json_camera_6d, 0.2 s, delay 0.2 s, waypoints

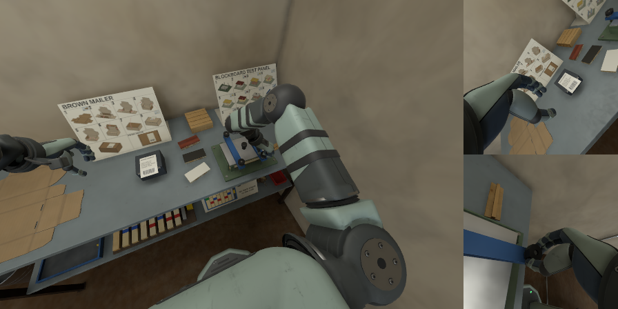R 155 2 741, 1 61 79, 99 11 -9, 23, tips 17 21 104, 20 59 105, 5 54 105, -9 37 47. L -390 28 412, 0 60 80, 23 78 -58, 36, tips 12 -15 104, 20 -63 105, 6 -63 105, -8 -34 55. Base. Head -23 53. Camera 695, 0 -61 -80
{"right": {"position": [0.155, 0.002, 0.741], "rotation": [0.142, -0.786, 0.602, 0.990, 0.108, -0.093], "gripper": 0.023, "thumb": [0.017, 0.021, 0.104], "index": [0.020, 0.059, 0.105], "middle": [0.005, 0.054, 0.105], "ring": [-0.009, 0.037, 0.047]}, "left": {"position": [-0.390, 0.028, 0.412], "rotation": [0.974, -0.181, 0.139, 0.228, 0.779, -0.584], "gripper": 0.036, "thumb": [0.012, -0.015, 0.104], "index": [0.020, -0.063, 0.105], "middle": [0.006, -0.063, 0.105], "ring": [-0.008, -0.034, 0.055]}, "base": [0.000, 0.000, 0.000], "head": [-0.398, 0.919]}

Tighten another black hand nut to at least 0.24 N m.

{"right": {"position": [0.156, 0.002, 0.741], "rotation": [0.145, -0.785, 0.602, 0.989, 0.110, -0.095], "gripper": 0.008, "thumb": [0.019, 0.050, 0.092], "index": [0.018, 0.041, 0.100], "middle": [0.005, 0.043, 0.100], "ring": [-0.009, 0.037, 0.047]}, "left": {"position": [-0.390, 0.027, 0.413], "rotation": [0.974, -0.181, 0.139, 0.228, 0.778, -0.585], "gripper": 0.035, "thumb": [0.012, -0.015, 0.104], "index": [0.019, -0.063, 0.105], "middle": [0.006, -0.064, 0.105], "ring": [-0.008, -0.034, 0.055]}, "base": [0.000, 0.000, 0.000], "head": [-0.388, 0.919]}
